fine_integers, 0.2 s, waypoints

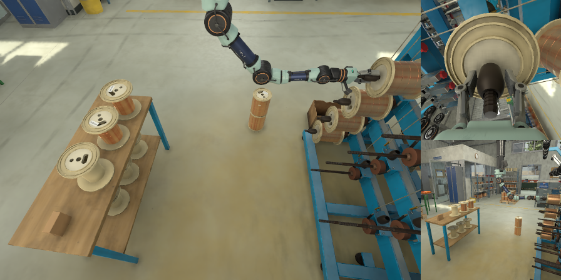R 394 656 304, 51 86 0, -23 13 -96, 53. Base. Camera 859 -393 1020, -53 19 -82, 40 91 -5
39415,65629,30363,-14523,6188,-2107,5343,0,0,0

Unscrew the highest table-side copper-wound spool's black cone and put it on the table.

39409,65624,30352,-13947,7262,-891,5346,-5,-4,0
